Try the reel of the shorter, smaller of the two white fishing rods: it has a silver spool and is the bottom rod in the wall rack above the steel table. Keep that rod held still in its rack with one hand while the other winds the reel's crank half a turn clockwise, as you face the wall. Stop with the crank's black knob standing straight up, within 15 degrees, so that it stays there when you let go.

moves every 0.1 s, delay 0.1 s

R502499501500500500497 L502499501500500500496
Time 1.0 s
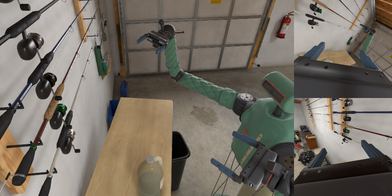C537 R497601494444507418419474553110e560704596 L557623351433507574570473566110e611735268

R499501498497501498500 L497501503499498500500
R494504492494502494492 L489505506499496501489
R487509484490503491500 L477510511498494501500
R480513478488503489493 L467514514498492501492
R475516473486504487500 L460517517498491501500
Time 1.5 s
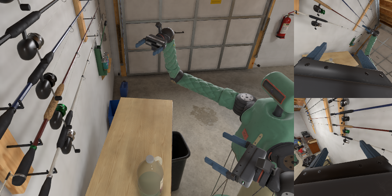C537 R491605487441504419419491558094e557706593 L547628354427508568565476572091e610736268

R475516472486505487493 L458519517497491501492e484508511
R476517471486504488500 L460518517497491501500
R477516473486504488494 L461517518498491502492
R477516472486504487500 L460517519497491502500
R477516472486505487493 L460517518497491501492
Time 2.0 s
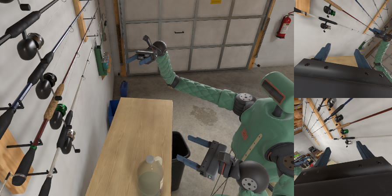C537 R477614471436499423426527562081e550712583 L524638363417510555553481583075e602738274

R476516472486505487500 L459517517498491501500
R475516472486504488493 L459518517498491502492
R474516472486504488500 L459517517497491502500
R474516472486505487494 L458517517497491501492
R475515473486505487500 L458517516497491501500
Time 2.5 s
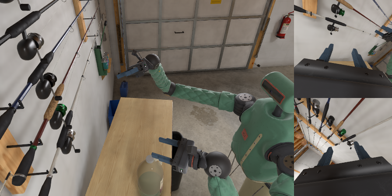C537 R463624455429497430442559556061e540720567 L500648371409510540539486591051e591741283

R475516473486505488493 L459516516497491501492
R474515472486504488500 L458515516498490502500
R474515472485504487500 L458515516498490502497
R473515474486505487500 L457515515497491501500
R474514474486505488500 L458514514497491501500
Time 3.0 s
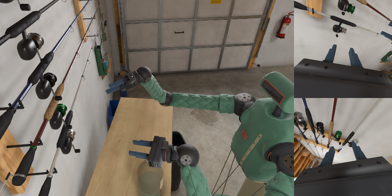C537 R449632441424498435461582543054e534727550 L478657377404510525525490596040e580744293

R474513474486504488500 L458514514497491501500
R473514473486504487497 L457514514497491502500
R472512475486505487500e492506455 L457512512498491502500
R471512474486505487500 L456512511498491501500
R474509479487504489500 L461509508498491501500
